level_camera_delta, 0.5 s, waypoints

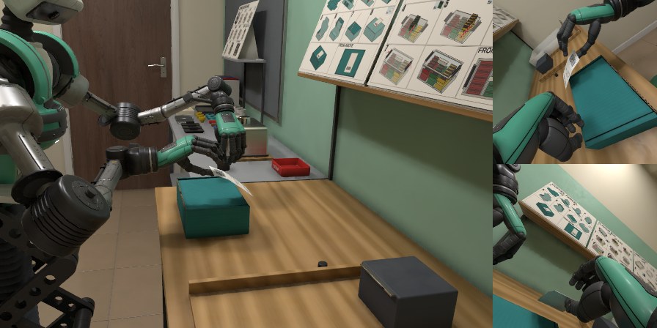R -69 289 977, 81 54 21, 54 -84 7, 22, tips 14 28 124, 21 66 126, 4 66 125, -12 66 122, -27 68 109. L -52 328 1166, 1 100 0, -34 1 94, 6, tips 11 -31 122, 24 -52 126, 2 -52 126, -12 -51 122, -28 -53 110. Base. Camera 459, 1 28 96, 100 -3 0

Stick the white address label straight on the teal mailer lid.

R484513562500498500501t500499500i500500500m500500500r500500500l500500500 L498500504500500501494t504479493i497514494m502508495r500500500 B500500500
